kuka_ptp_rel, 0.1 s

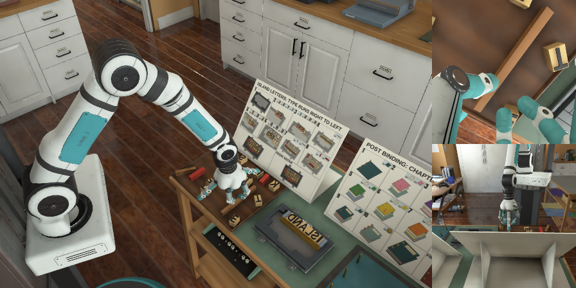R joints -6 35 116 6 21 85, 561 65 78, 14 5 -99, 9 -99 -4, 30, tips 0 -23 147, 110 -35 132, 14 19 146, -13 18 147, -112 -36 130. Torso joints 727. Base. Camera 288 -684 1057, 21 70 -68, 94 -33 -5

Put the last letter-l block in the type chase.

PTP_REL {A1 -2.02, A2 -0.24, A3 0.61, A4 -1.53, A5 0.65, A6 10.62}
GRIP(30.3)
